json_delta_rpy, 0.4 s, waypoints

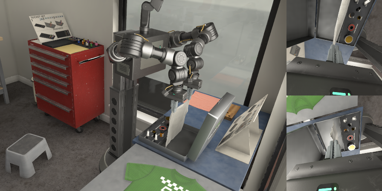R 518 -244 263, -1 5 -100, -99 -15 0, 2. L 490 -56 263, 1 -5 -100, -99 -15 0, 2. Base. Camera 1135 -1215 916, -58 67 -45, 73 68 7

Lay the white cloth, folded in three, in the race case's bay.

{"right": {"position": {"x": 96.3, "y": 15.4, "z": -124.7}, "rotation": {"roll": 0.8, "pitch": -3.8, "yaw": 0.2}, "grip": 0.00}, "left": {"position": {"x": 96.3, "y": 14.7, "z": -124.4}, "rotation": {"roll": 0.8, "pitch": -3.6, "yaw": -0.1}, "grip": 0.00}}
